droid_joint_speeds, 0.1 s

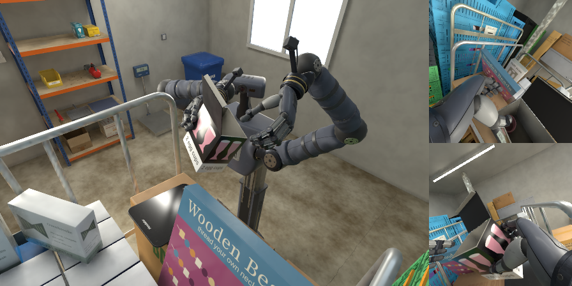R joints 132 2 -72 90 -134 77 -45, 446 203 1704, 51 81 -29, 82 -37 43, 83, tips 9 -1 125, 26 99 126, 0 95 128, -19 95 124, -30 104 103. L joints 10 135 43 83 111 -81 107, 432 338 1752, 73 -46 -50, -47 -87 13, 60, tips 15 -10 125, 21 -84 125, 4 -84 125, -12 -84 122, -27 -86 109. Torso joints 886. Camera 820 633 2071, -54 -58 -60, -74 67 1

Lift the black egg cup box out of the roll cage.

[-0.01, 0.01, 0.00, 0.00, 0.00, -0.01, 0.00, 0.29, 0.000, 0.000, 0.000, 0.000, 0.000, 0.000, 0.000, 0.000, 0.000, 0.000, 0.000, 0.000, 0.000, 0.000, 0.000, -0.01, 0.01, 0.00, 0.00, 0.00, 0.01, 0.00, 0.36, 0.000, 0.000, 0.000, 0.005, 0.046, -0.005, 0.000, 0.000, 0.000, -0.010, 0.041, -0.010, -0.006, 0.051, 0.010, 0.000]
